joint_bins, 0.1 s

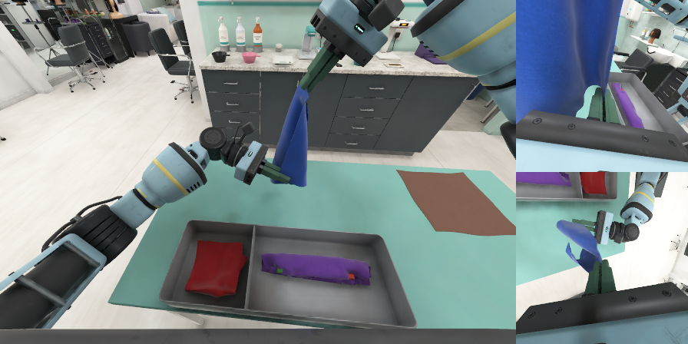R joints 119 27 -59 79 -78 98 -127, 556 -99 1209, 9 48 -87, -9 87 48, 2. L joints 80 14 -54 73 120 -72 -72, 502 -71 993, -35 -90 -25, -93 36 0, 2. Torso joints 435. Base. Head 0 46. Camera 179 0 1347, 70 0 -72, 0 -100 0

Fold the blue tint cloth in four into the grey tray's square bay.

128 130 128 133 127 125 136 7 130 134 128 135 125 129 133 7 128 128 128 128 128 128
